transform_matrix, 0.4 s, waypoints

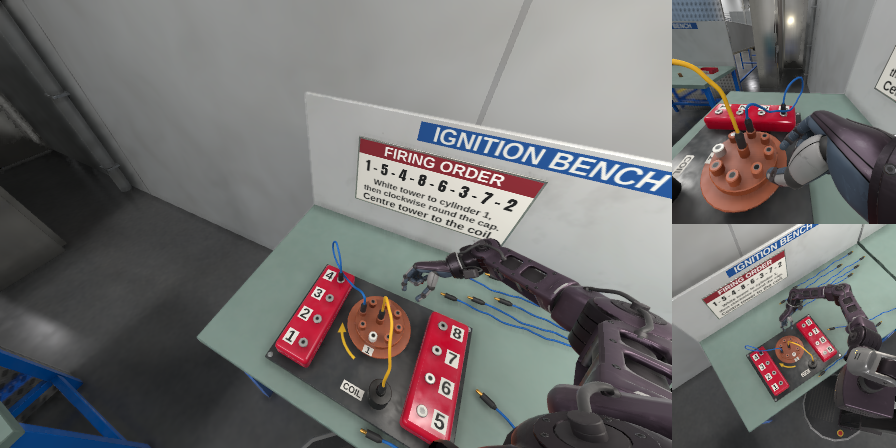R 420 -288 965, -36 53 -77, 83 55 0, 16, tips 12 19 105, 13 60 105, 6 36 62, -8 34 56, -18 32 50. Base. Camera 129 -22 1568, 68 -15 -72, -22 -98 0
matrix: -0.423 0.834 -0.355 0.420 0.643 0.552 0.531 -0.288 0.638 -0.004 -0.770 0.965; gripper: 0.016; thumb: 0.012 0.019 0.105; index: 0.013 0.060 0.105; middle: 0.006 0.036 0.062; ring: -0.008 0.034 0.056; little: -0.018 0.032 0.050
base: 0.000 0.000 0.000

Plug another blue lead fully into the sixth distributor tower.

matrix: -0.094 0.993 -0.072 0.414 0.753 0.119 0.647 -0.389 0.651 0.006 -0.759 0.945; gripper: 0.017; index: 0.013 0.059 0.105; little: -0.017 0.033 0.050
